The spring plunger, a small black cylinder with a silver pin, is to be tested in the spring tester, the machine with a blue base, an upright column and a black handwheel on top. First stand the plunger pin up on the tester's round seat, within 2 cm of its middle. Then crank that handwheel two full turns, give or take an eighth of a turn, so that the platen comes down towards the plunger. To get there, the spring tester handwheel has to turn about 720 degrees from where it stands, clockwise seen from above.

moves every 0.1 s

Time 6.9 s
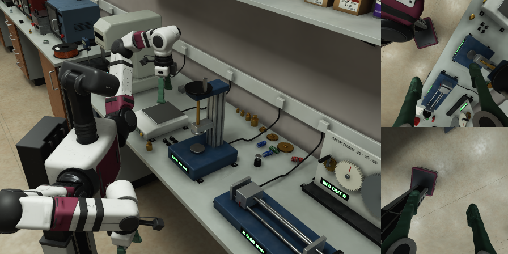C533 R459708412500600500482500402100e409636385 L476664559500600499517501598100e433632595

L513497483488491504500
L520495475482487507500
L526493469477484509500
L532491466474481509500
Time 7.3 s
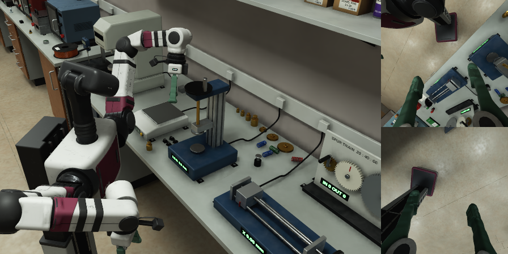C533 R459708412500600500482500402100e409636385 L485661547491595469494530595092e439629591

L536489464472480510500
L538488465472479511500
L539487466472479511500
L540486467471479510500
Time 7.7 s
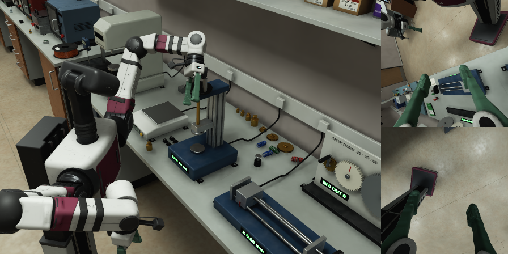C533 R459708412500600500482500402100e409636385 L500657533490576435464558573064e448627587

L541486470471478510500
L540488475472478511500
L537491481472478511500
L532495489472477509500
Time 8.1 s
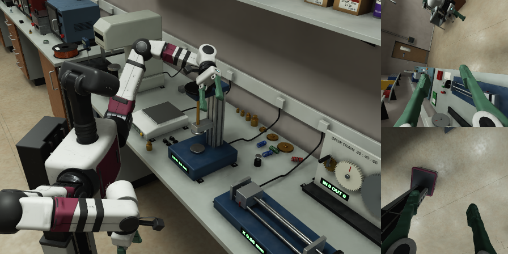C533 R459708412500600500482500402100e409636385 L517652522505542409435571529064e454629587

L526500496473476508500
L517505504476477507500
L510510509479479505500
L506512509484483504500
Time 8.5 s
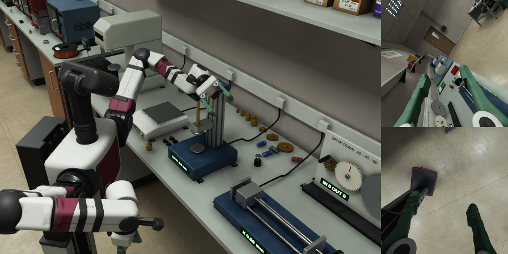C533 R459708412500600500482500402100e409636385 L526654523534510406426565480064e451644602

L505512506488487503500
L506511504490489502500
R501501499 L508512503491490503500
L510513502491490503500
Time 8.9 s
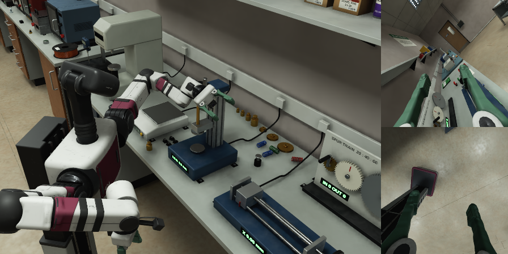C533 R459709412500600500482500402100e409636385 L529660525552495415430555454064e454671612

L513515503491489504500
L520520506490486506500
L527527509489483507500
L533536515488479509500
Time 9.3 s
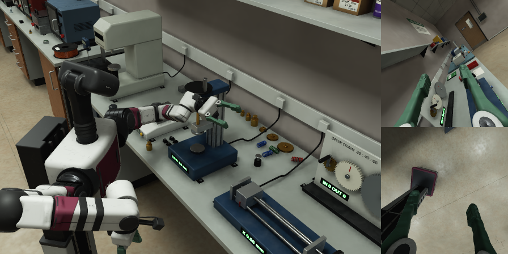C533 R459708412500600500482500402100e409636385 L539670529570487430439539431064e463708605

L536543523488476512500
L533547530488476513500
L529548535490476512500
L525549538491475511500
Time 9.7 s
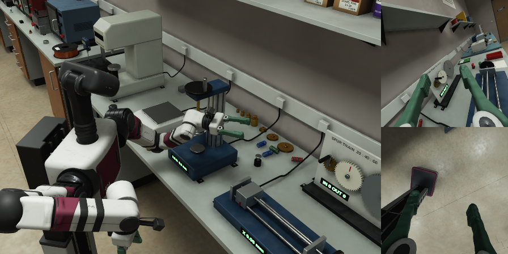C533 R459709412500600500482500402100e409636385 L553690542592493462463517408064e463735584

L522550539492475512500
L520551539493476512500
L518552538493477511500
L515554537494476511500
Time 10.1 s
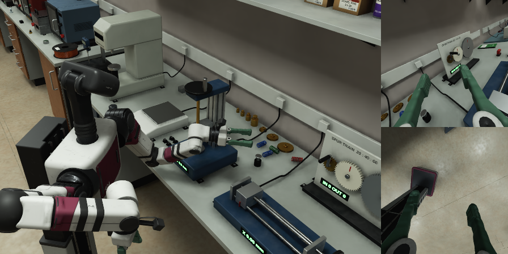C533 R459709412500600500482500402100e409636385 L561710556600506492492503400064e459745571

L513555537495476511500
L511555536495476511500
L508556535495476511500
L506555532496477511500
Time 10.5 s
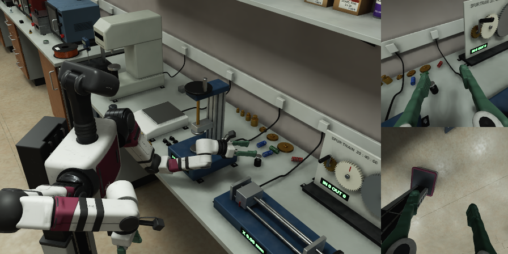C533 R459709412500600500482500402100e409636385 L566737573592525530531497405064e460747562

L504552529497478510500
L501546526497481509500
L500540522498484507500
L499533518498486506500
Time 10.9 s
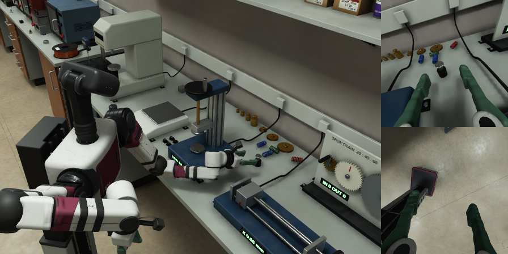C533 R459709412500600500482500402100e409636385 L567757584577538552556499417064e465746558

L498525513499489505500
L499513507
L499504503500498501500
hold
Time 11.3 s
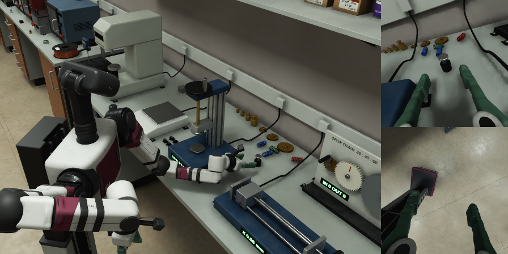C533 R459709412500600500482500402100e409636385 L567762586571540557562500422064e468745557

hold
L507507505
L514514510
L519516515
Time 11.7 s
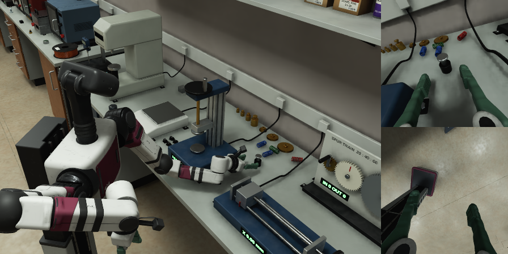C533 R459709412500600500482500402100e409636385 L571766589571540558563500422064e471743557

L523516517499501500490
L522512516
L518507514
L514503512500500500500
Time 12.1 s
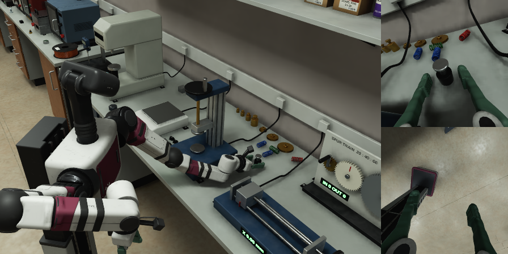C533 R459709412500600500482500402100e409636385 L580770596571541557562500422054e481736558

L510501509
L505501505
hold
hold
L500499500500500500460
